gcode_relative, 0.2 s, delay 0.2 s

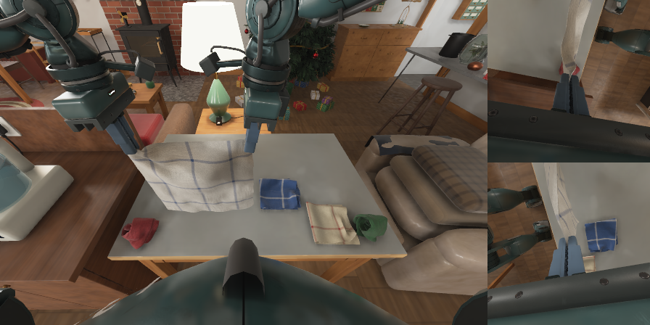R 389 -13 1091, -1 14 -99, 100 1 -1, 2. L 383 224 1091, -1 -5 -100, -100 -1 2, 2. Base. Head 0 45. Camera 111 0 1320, 71 0 -71, 0 -100 0

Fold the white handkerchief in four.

T1 G91 G1 X-23.7 Y-0.3 Z-5.4 A0.0 B3.5 C0.1 S2.9
T2 G91 G1 X-24.0 Y0.6 Z-5.3 A0.0 B3.5 C0.0 S3.0
